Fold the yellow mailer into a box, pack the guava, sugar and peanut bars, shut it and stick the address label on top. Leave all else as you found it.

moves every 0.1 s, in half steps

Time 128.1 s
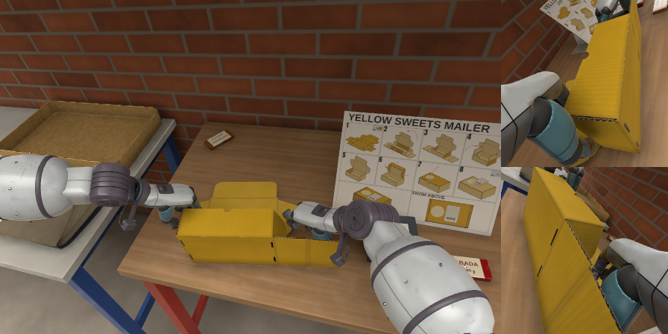C543 R512689377486598514431480570026t524526634i525591635m509554593e566626245 L434678389501600506413503451009t521463653i523421655m509446593e299600355

hold
Lm500500499
R500500500
R503502499
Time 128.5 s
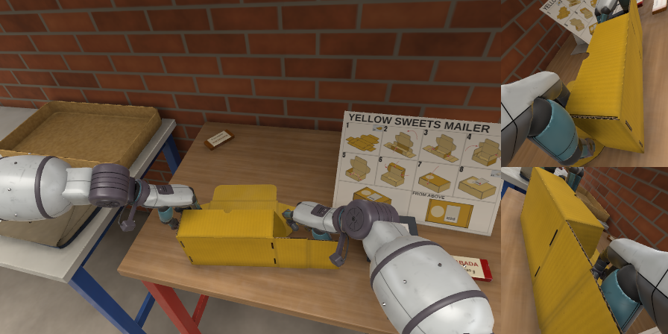C543 R512689377487598514431481570026t524526634i525591635m509554593e566626245 L434678389501600506413503451010t521463653i523421655m509446593e299600355

R507506500 L500504500500496500500
R516522498 L500510500498490499500
R527552496 L503522499496478500500
R532576495 L503532502496468500500
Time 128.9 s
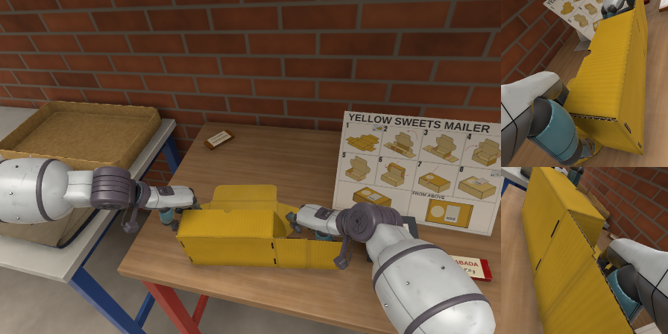C543 R515694377487598514431481570026t524526634i525591635m509554593e565628244 L434680388501600504417503445010t521463653i523421655m509446593e300602355

R521572497 L503538502496464500500
R507552500 L502538504497462501500
R499534502 L501538503497462501500e523532505
R498526499 L502540501497468501500
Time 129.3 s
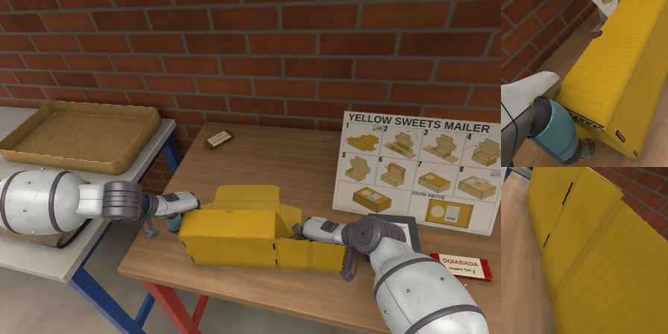C543 R518705377486598514431481570026t524526634i525591635m509554593e563633245 L434687389500600501434501425010t521463653i523421655m509446593e303610355

L500548500497480501500
L501556498
R499510502t500498501 L499562497
L496572495501500506500t501500500
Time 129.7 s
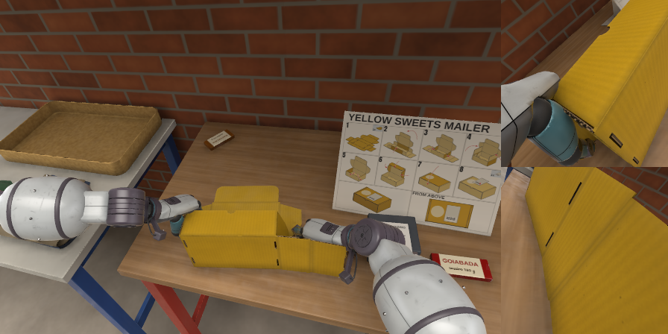C543 R518706376487598514431481570025t523527633i525591635m509554593e563634245 L435690389503600500441501420010t521464653i523421655m509446593e305614355

Rt501497501 L493580496e513530499
L493588496
R503508507t502497501 L503508509499500502500t501499500
R503508509 L502508508499500502500
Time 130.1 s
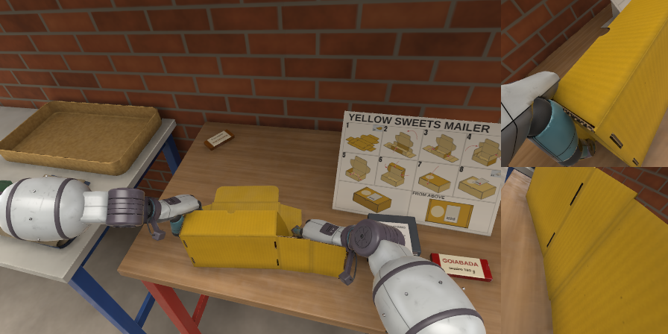C543 R518706376487598514431481570025t523527632i525591635m509554593e563634245 L435690389505600498440501420010t521464653i523421655m509446593e304614355

Rt502496502
L503508499
hold
Rt498498502 L501504498
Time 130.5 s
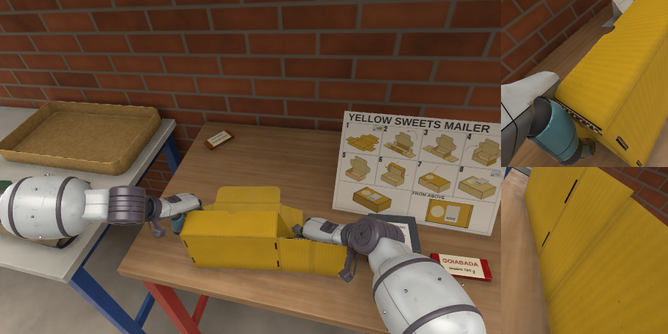C543 R518706377487598513431481570027t526526633i525591635m509554593e563633245 L436691390505600499440502420010t522463653i523421655m509446593e304614355

R504498505 L498500503
R507490507 L493494503
R509480508t498498502 L492486502
R506470509t499501500 L491482503500502500500e491480499
